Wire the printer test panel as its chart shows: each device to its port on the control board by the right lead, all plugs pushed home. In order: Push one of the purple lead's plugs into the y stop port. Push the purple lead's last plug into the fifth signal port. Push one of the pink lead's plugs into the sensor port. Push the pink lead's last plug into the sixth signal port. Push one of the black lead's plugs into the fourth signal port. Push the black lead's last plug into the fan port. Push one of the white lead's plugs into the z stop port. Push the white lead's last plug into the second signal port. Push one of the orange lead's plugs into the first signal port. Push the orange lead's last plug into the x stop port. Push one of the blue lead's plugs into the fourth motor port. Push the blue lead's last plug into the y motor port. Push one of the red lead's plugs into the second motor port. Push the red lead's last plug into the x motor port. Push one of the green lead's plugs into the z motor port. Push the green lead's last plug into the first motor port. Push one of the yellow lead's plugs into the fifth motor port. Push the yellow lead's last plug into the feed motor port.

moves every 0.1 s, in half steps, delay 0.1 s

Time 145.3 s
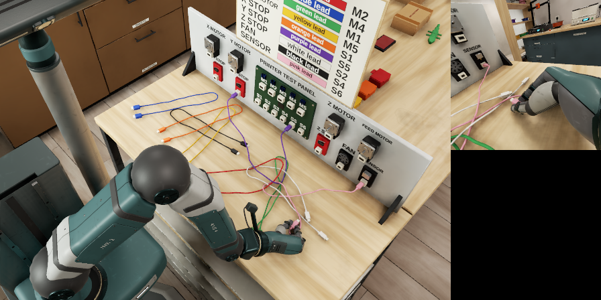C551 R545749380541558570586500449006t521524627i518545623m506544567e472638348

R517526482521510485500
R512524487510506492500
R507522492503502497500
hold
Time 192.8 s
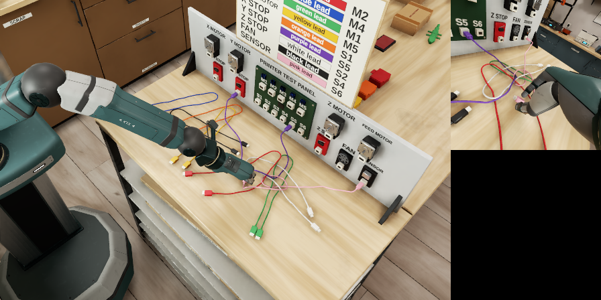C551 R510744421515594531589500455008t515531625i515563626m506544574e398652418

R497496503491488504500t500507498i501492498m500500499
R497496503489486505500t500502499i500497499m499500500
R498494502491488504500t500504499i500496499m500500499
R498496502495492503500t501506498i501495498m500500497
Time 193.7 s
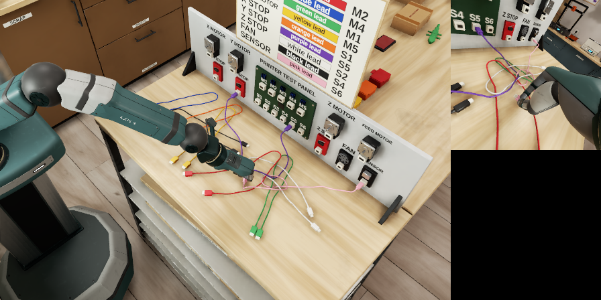C551 R509743421509597524593500464000t516540622i517552623m506544570e398652418

R500500500t499496501i499504501m500500504
R500504500t500500501i500502501
R500510500t500502500i500499500m500500501
R500512500t501506499i501495499m500500498
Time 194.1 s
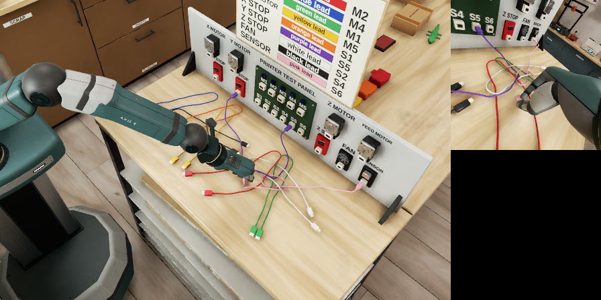C551 R509744421509597524593500464000t515537624i516557625m506544574e398652418

R500510500t501509497i501490497m500500497
R500510500m500500497
R502510500t500503499i500497499m500500497
R505510497t499497502i499505502m500500502
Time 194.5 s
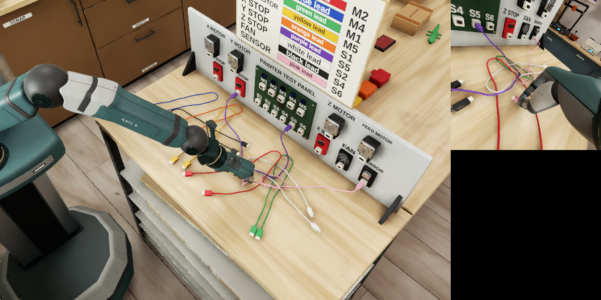C551 R509745421509597524593500464000t516540623i517551624m506544571e399653418

R507512496i499506502m500499503
R507514496t500498501i499509503
R507516496i498510503m500500502
R505518497i498512504
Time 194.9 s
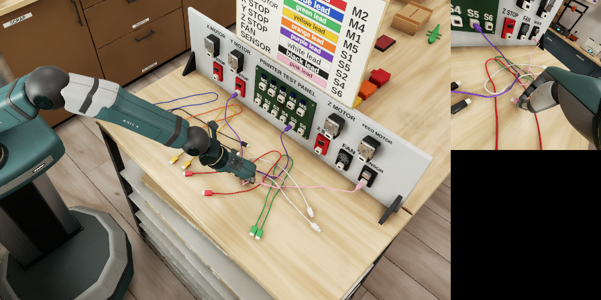C551 R511745421510597524593499464000t515536625i517549623m506543573e400654418

R505520497500500502500i498513504
R505512497
Rt500502499
R502506498i500499499
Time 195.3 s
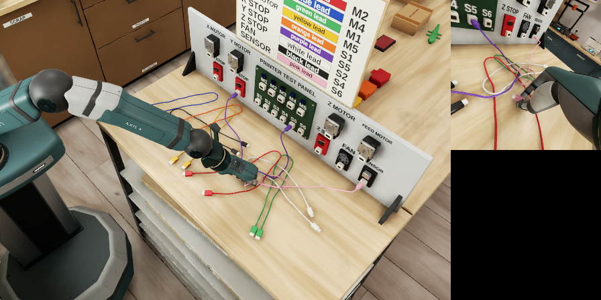C551 R512748420509597524593500464001t515536625i516561627m506543574e401656418

Rt500502499i500498499
Ri500498499
Rt499502500
R498504500t500503499i501495498
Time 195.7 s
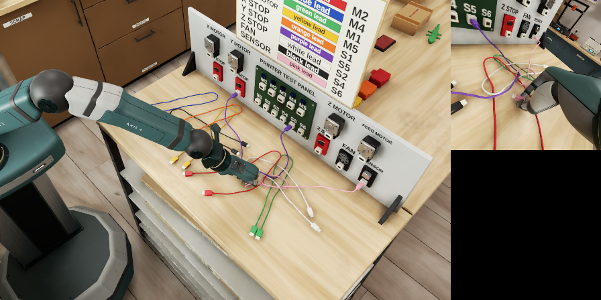C551 R512748420510597524593500464000t515536624i516560626m506543574e401656418

Rt500507498i501491497m500500498
Rt501510497i502487496m500500497
Rt501510497
Rt501509497i502490497m500500497
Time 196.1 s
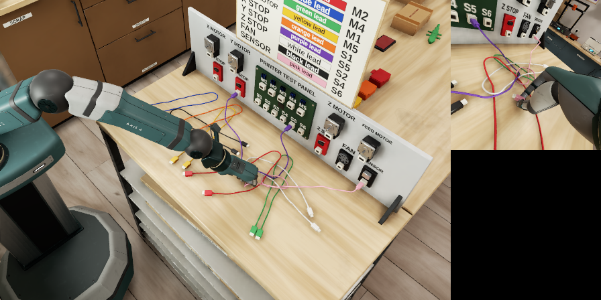C551 R512748420509597524593500464000t515537624i516557625m506544572e401656418

Rt500508497i501491497m500500497
Rt500507498i501492498m500500497
R500504500495492503500t500506498i501493498m500500497
R498506502487482505500m500500497
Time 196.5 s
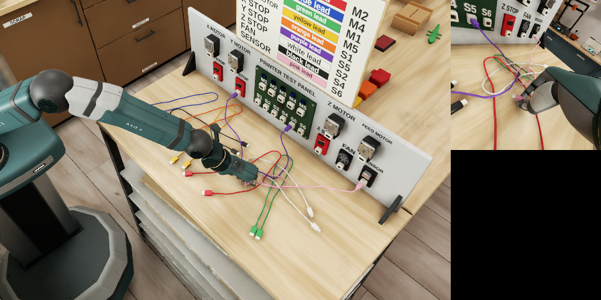C551 R512748420509597524593500464000t515537624i516557626m507544569e401656418

R499508504479472507500m500500497
R497508505475464506500
R495508507473462506500i501494498m500501498
R493508508472460504500t500506499
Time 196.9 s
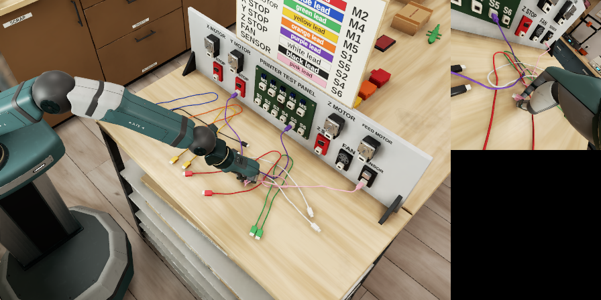C551 R512748420503599512598499481000t516537624i516557626m507544566e402658418

R492510508472460504500
R490510508472460502500m500500501
R490510508471460500500
R490512508471460498500
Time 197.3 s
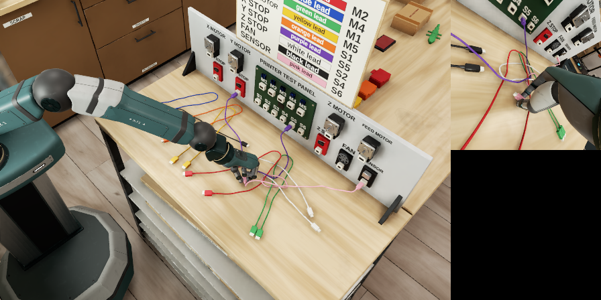C551 R511748421503599489599499513000t516538624i516558626m507545565e402657420

R487512507470460494500
R487512507470462492500
R487514507471464490500
R485514507471464490500
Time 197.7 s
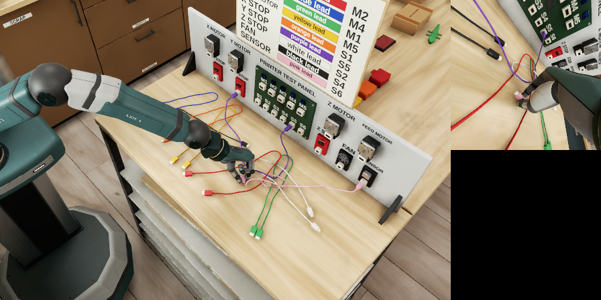C551 R509748421512595473593498537000t516538624i516559626m507545566e400654421

R485514505468466486500
R485514505470468484500
R484514503474474485500
R486514503479480488500
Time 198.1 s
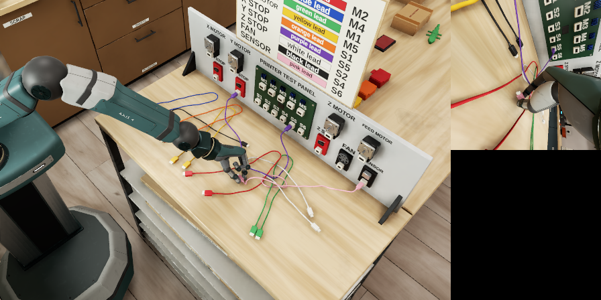C551 R507748422534584457580498560000t515538624i516559626m507545566e398651422

R492512502487488495500
hold
hold
R493496506499498504500
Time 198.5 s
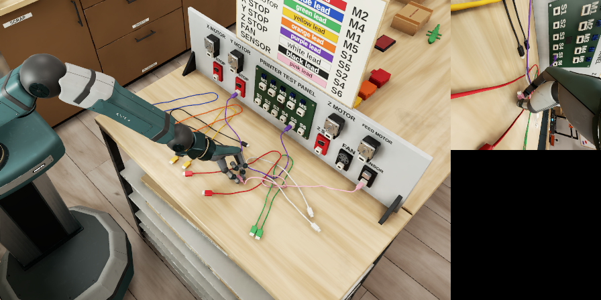C551 R507748422541578454575499566000t515538624i516559626m507545566e397650423

R490482508495494507500t501507497i502489496
R492478508483484514500t501510496i502486495m500500499
R492484502470472521500t501508497i501490497m500500498
R495494497463462527500t501505499i501495499
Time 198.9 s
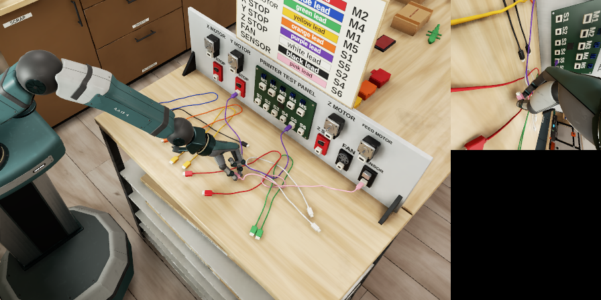C551 R505746423540578452572507569000t515537624i516557625m507545566e395647423

R496498493459456529500m500499500
R494500493462452531500t501506498i501494498m500500501
R494500491464452532500t501508498i501492498
R494500491468450532500t501509497i501491497m500500499
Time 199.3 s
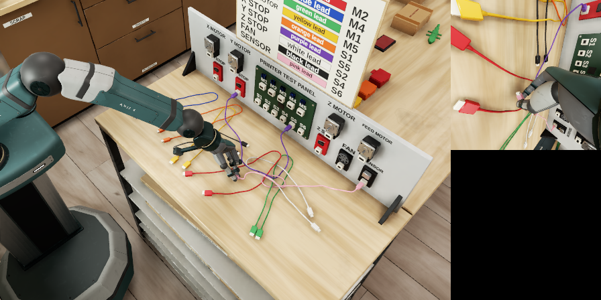C551 R504745422541571443543540581000t516537625i516557626m507544565e397649424

R494500489470448531500t501510497i501490497m500500498
R494500489474446530500t502511496i502489496
R493500487476446532500t502512496i502488496
R495498487480448531500
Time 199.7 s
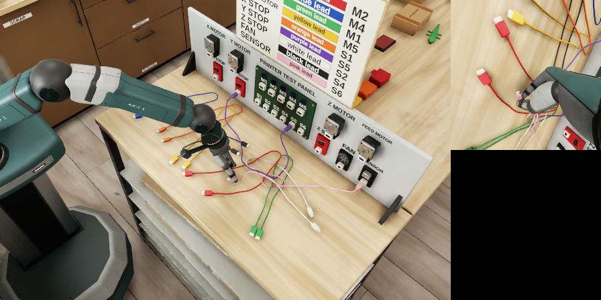C551 R503745420548568444500563577000t516537624i516557626m507545564e400654424

R495498489486450528500t501512496
R496500491490462521500
R496500493495474513500t501510496i502490496m500501499
R499500496497486507500t500506498i501493498
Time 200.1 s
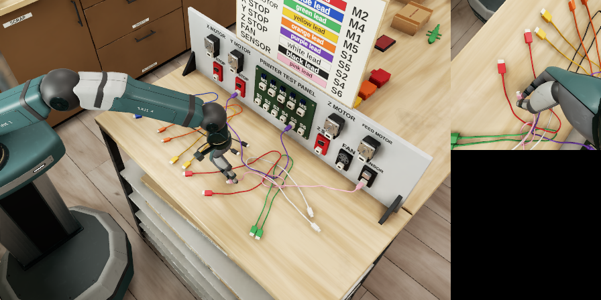C551 R502744418553572454461568562000t516538624i516557626m507545563e404661424

Rt500505498i501494498m500500501
hold
R500500500500502500500i501494498m500499502
Rm500499502
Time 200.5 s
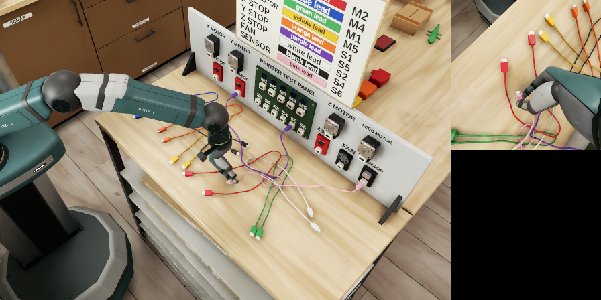C551 R502744418553572456457568559000t516537624i516557626m507545564e404662423

R498500498
R490500500
R482502500
R478502501
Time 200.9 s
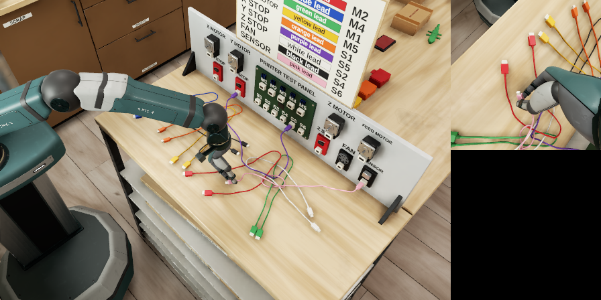C551 R501745418553572456457568560000t516537624i516557626m507544566e404661423

R476502501
R478502503
R480502502
R488500501500498502500
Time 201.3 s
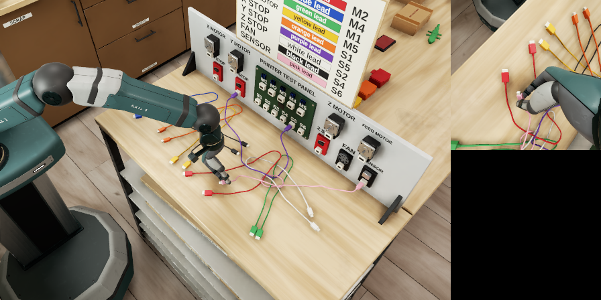C551 R496745418553572456457568560000t516537624i516557626m507544566e401656423

hold
hold
R500502502503512493500
R501502504505524487500
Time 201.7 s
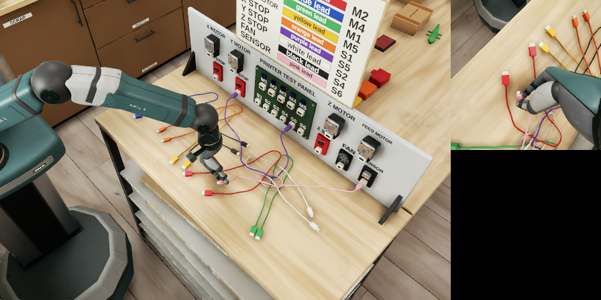C551 R495745418553572456457568560000t516537624i516557626m507544566e400655423

R504500507510538479500
R508500508514550472500
R508502508520556469500
R506500509523558466500t501507498i501493498
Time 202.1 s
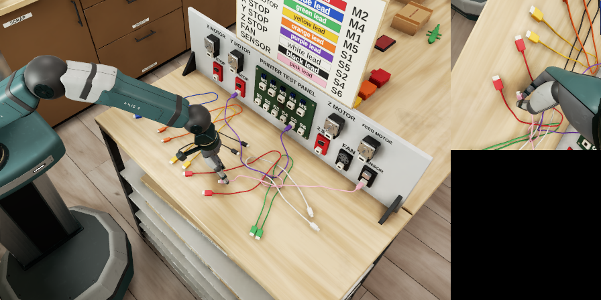C551 R497746419549568446489566574000t516537624i516557626m507544566e398651424

R506500509528558467500t501509498i501492498m500501499
R508500508532556467500t501510497i501491497m500501498
R508500507536554466500t502511497i502490496
R508498507538552467500t502512496i502488495m500500498
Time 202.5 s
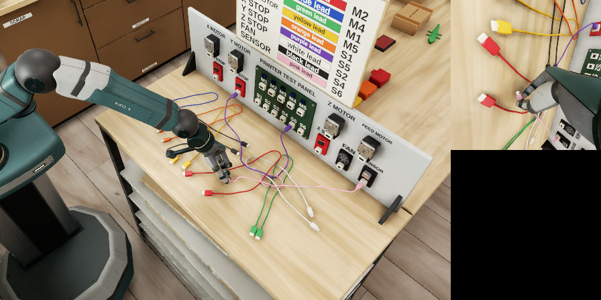C551 R498746420542570442536546581000t516537624i516557626m507545564e395647424

R506498507540550469500
R505500505542546468500i502488496
R505504503535536474500
R503510503525524482500
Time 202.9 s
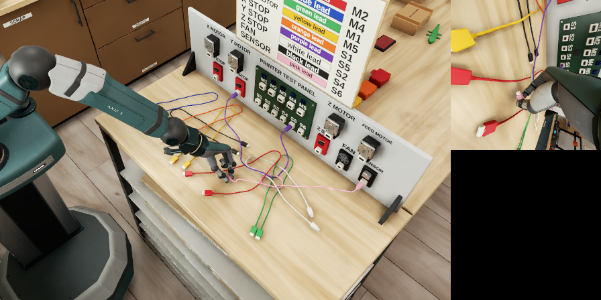C551 R499746421539577448567515573000t516537624i516557625m507545563e393644423

R500518502512512491500t501510497i501490497
R498524502t501507498i501493498
R498516500t501505498i501495498m500500501
Rt502506498i501494498
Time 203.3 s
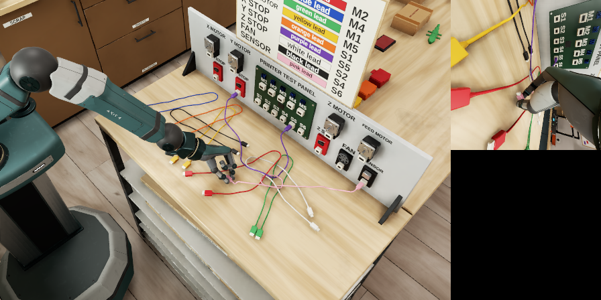C551 R499748422540579454575500566000t516537624i516557626m507545563e394645423

R500516500t502508498i501492498
Rt502509497i501492497
Rt502508498i501493498
Rt500502499i500498499
Rt500499500i500501500
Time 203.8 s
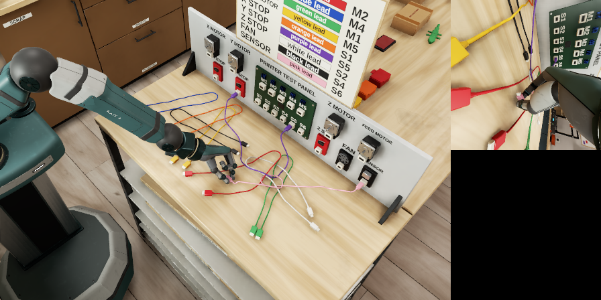C551 R499748422540579454575500566000t515537624i516556625m507545564e394645423

Rt500496500i499504500
Rt500495500i499506500
Rt501491500i499512500m500500503
Rt501490500i499513501m500499507
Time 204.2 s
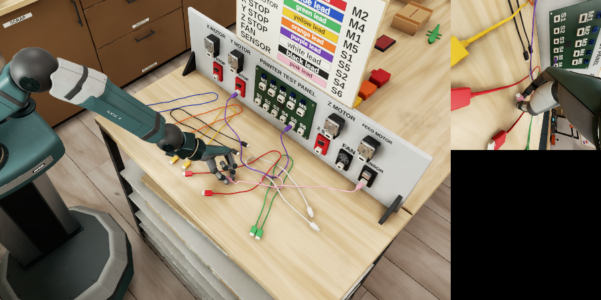C551 R500748422540579454575500566003t515534624i516557624m507545564e394645423

Rt501490500i499514501m499500505
Rt502492500i499513502
Ri499513502m499500502
R500510502500500502500t502500500i500508501m500499505
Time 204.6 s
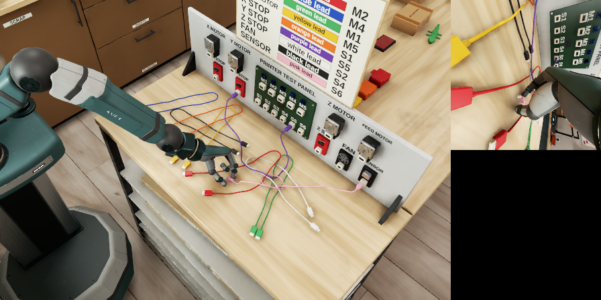C551 R499748422540579454575500566015t514525624i515564624m506544569e394645423

R500496500t502515498i501493499m500499503
R503480497501502504500t504528492i504478493m500500498
R512464489510510510500t505536486i506467487m500500497
R519458482518520515500t503525490i504477490m500500497
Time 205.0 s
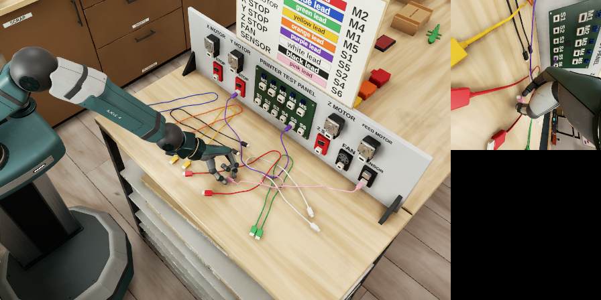C551 R500747422539580454576500565001t516536622i516560623m506543572e393644423

R520466481518520515500t499484505i498514505m500499503
R517474484515518511500
R508486490t499484504
R501494496502504502500m500501502
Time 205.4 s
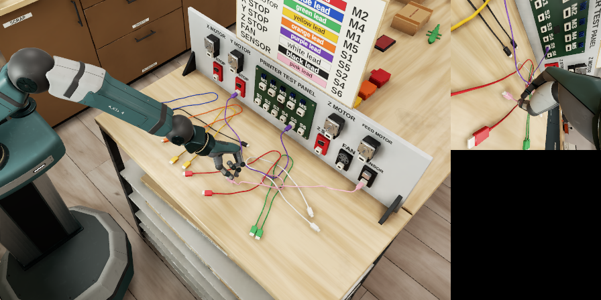C551 R503740419525588459584501555002t516535623i516560624m506543572e393644421

hold
hold
R497506503495496497500t500507500i500494500
R491512504492490492500t500506500i501490500
